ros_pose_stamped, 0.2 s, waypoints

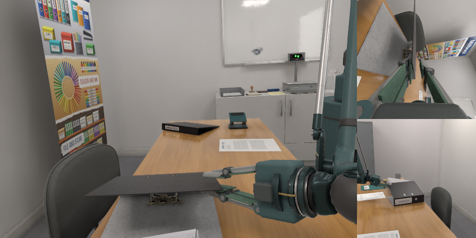R 722 -501 148, -44 -87 -20, -28 -8 96, 20. Camera 1301 -383 434, -93 -32 -20, -31 95 -6
pose: {position: {x: 0.7220, y: -0.5006, z: 0.1483}, orientation: {x: 0.730, y: -0.260, z: -0.080, w: 0.626}}
gripper: {position: 0.0201}

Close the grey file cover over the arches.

pose: {position: {x: 0.7224, y: -0.5011, z: 0.1458}, orientation: {x: 0.735, y: -0.253, z: -0.086, w: 0.623}}
gripper: {position: 0.0484}
